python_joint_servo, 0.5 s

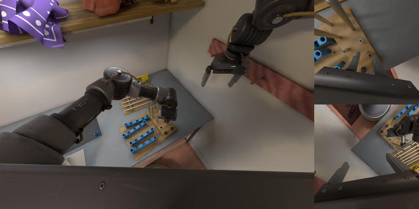R joints 130 34 -119 115 -71 26 167, 495 -256 440, 0 0 -100, 0 100 0, 110. L joints 78 -10 -115 82 -64 -24 -6, 489 -57 106, 25 -4 -97, -15 -99 0, 37. Torso joints 890. Base. Head 1 54. Camera 143 0 776, 57 2 -82, 2 -100 0
right.servo_j([2.265, 0.590, -2.081, 2.012, -1.242, 0.452, 2.922])
right.gripper.move(0.110)
left.servo_j([1.358, -0.177, -2.001, 1.423, -1.125, -0.419, -0.113])
left.gripper.move(0.037)
torso.move(0.890)
base.move(0.000, 0.000, 0.000)
head.move(0.025, 0.950)

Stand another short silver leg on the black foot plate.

left.servo_j([1.351, -0.208, -2.005, 1.370, -1.109, -0.402, -0.159])
